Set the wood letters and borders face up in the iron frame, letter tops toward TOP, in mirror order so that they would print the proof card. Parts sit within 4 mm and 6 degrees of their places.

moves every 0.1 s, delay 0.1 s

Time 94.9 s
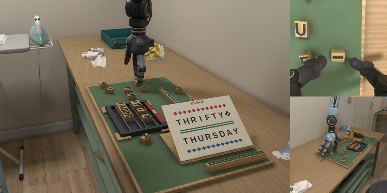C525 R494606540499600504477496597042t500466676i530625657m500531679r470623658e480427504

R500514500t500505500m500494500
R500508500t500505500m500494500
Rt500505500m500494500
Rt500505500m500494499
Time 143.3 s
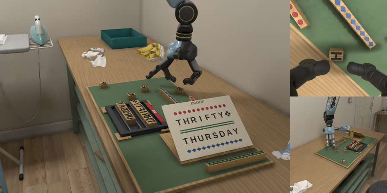C525 R536607521497600501409497541029t500473658i530625657m500525660r470625657e468446515

R501517498
R500514499
R500508500
hold
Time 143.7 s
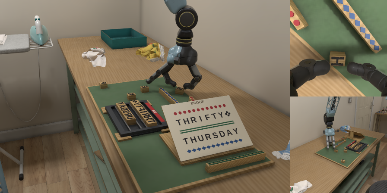C525 R536612521497600501409497540029t500473658i530625657m500525660r470625657e469451515

hold
hold
Rt500502500m500498500
Rt500505500m500495500
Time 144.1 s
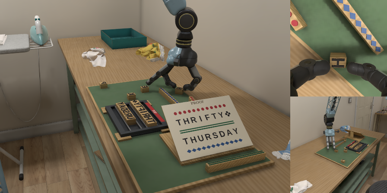C525 R536613520497600501409497540028t500473658i530625657m500525660r470625657e469451514

R500499500
Rt500504500m500495500
Rt500500499i500498502m500498499r500498502
Ri500496503r500496504
